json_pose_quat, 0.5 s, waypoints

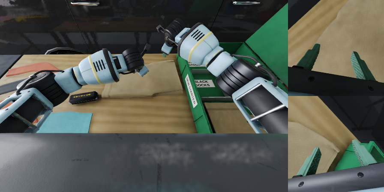R 759 -149 122, 58 -9 -81, 67 -51 54, 70. L 621 20 99, 63 -11 -77, -63 -65 -43, 69. Base. Head 0 58. Camera 164 0 519, 53 0 -85, 0 -100 0
{"right": {"position": [0.759, -0.149, 0.122], "rotation": [0.188, 0.833, 0.460, 0.245], "gripper": 0.070}, "left": {"position": [0.621, 0.020, 0.099], "rotation": [0.097, -0.846, 0.410, -0.328], "gripper": 0.069}, "base": [0.000, 0.000, 0.000], "head": [0.002, 1.010]}

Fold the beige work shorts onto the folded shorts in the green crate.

{"right": {"position": [0.737, -0.085, 0.096], "rotation": [0.101, 0.920, 0.272, 0.264]}, "left": {"position": [0.539, 0.012, 0.077], "rotation": [0.042, -0.939, 0.153, -0.306]}}
